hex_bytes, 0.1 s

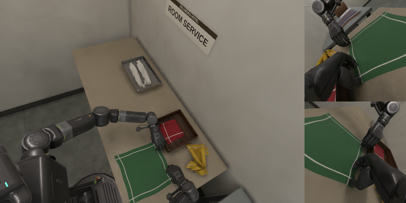R 197 1051 159, -2 100 3, -40 -4 92, 38, tips 15 20 125, 21 73 126, 4 74 125, -12 74 121, -28 75 109. L 104 1050 353, 2 100 -4, -47 5 88, 38, tips 14 -20 124, 21 -73 125, 4 -73 125, -12 -73 121, -28 -76 110. Base. Camera 1875, 7 82 56, 100 -8 0

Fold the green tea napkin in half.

7FC7FC8277FE8027D899F8008008008008008008008008008008008008008008007FE7FC8258068068089B7800800800800800800800800800800800800800800800800800800
